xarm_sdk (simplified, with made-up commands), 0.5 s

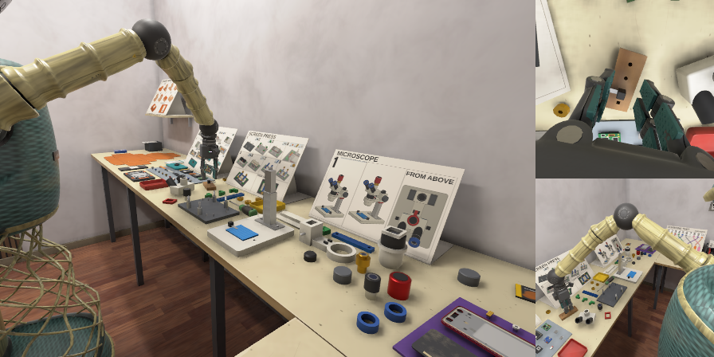R 745 208 64, -3 1 -100, -100 2 3, 40. Base. Camera 461 -1110 393, 40 88 -25, 91 -41 2
arm.set_servo_cartesian([744.7, 208.4, 63.9, 178.5, 0.4, -91.3])
arm.set_gripper_position(305)
base.move(0.0, 0.0, 0.0)

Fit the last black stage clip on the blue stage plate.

arm.set_servo_cartesian([745.8, 208.6, 54.1, 178.5, 0.1, -90.5])
arm.set_gripper_position(199)
